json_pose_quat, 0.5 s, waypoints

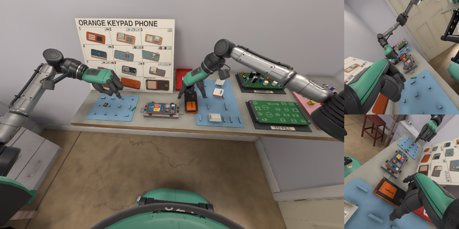R 540 -44 29, -1 -8 -100, -5 100 -8, 69, tips 15 -10 124, 15 104 124, 6 43 74, -10 40 66, -22 40 59. L 482 262 66, 1 -39 -92, -1 92 -39, 0, tips 21 -44 80, 17 -48 125, 6 -44 74, -10 -40 66, -22 -39 60. Base. Head 5 46. Camera 134 7 431, 59 6 -80, 8 -100 -1
{"right": {"position": [0.540, -0.044, 0.029], "rotation": [0.005, 0.024, -0.999, 0.041], "gripper": 0.069, "thumb": [0.015, -0.010, 0.124], "index": [0.015, 0.104, 0.124], "middle": [0.006, 0.043, 0.074], "ring": [-0.010, 0.040, 0.066], "little": [-0.022, 0.040, 0.059]}, "left": {"position": [0.482, 0.262, 0.066], "rotation": [0.003, -0.005, 0.980, -0.197], "gripper": 0.000, "thumb": [0.021, -0.044, 0.080], "index": [0.017, -0.048, 0.125], "middle": [0.006, -0.044, 0.074], "ring": [-0.010, -0.040, 0.066], "little": [-0.022, -0.039, 0.060]}, "base": [0.000, 0.000, 0.000], "head": [0.084, 0.804]}

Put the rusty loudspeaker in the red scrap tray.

{"right": {"position": [0.535, -0.038, 0.040], "rotation": [0.021, 0.023, -0.999, 0.038], "gripper": 0.058, "thumb": [0.015, -0.001, 0.124], "index": [0.015, 0.095, 0.126], "ring": [-0.010, 0.040, 0.065]}, "left": {"rotation": [0.004, -0.004, 0.979, -0.202], "index": [0.017, -0.047, 0.125], "little": [-0.022, -0.038, 0.060]}, "base": [0.000, 0.000, 0.001], "head": [0.080, 0.801]}
